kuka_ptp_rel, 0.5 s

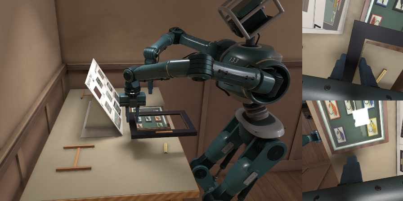R joints 108 43 -110 104 -78 80 -32, 454 -186 122, 0 1 -100, 100 -1 0, 0. L joints 108 13 -123 67 -61 72 -45, 567 93 105, 1 -1 -100, -100 -3 -1, 29. Torso joints 352. Base. Camera 619 1137 648, -12 -91 -40, -99 12 2

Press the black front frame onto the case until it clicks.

R: GRIP(0.5)
L: PTP_REL {A1 0.88, A2 -0.52, A3 -2.00, A4 -0.17, A5 1.18, A6 -1.56, A7 19.42}
L: GRIP(1.3)
